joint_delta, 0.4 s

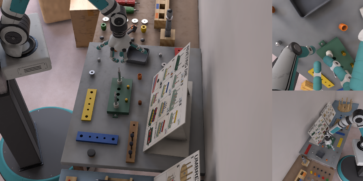R joints 12 19 123 -1 37 105, 483 -88 124, 0 -1 -100, -44 -90 1, 26, tips 0 -21 147, 112 -37 129, 12 17 146, -13 17 146, -112 -37 129. Torso joints 686. Base. Camera 191 -1216 1346, 19 59 -79, 95 -31 0

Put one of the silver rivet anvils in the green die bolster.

R426486583501431269500t500500499i499501501m500500500r500500500l500500500 B500500500
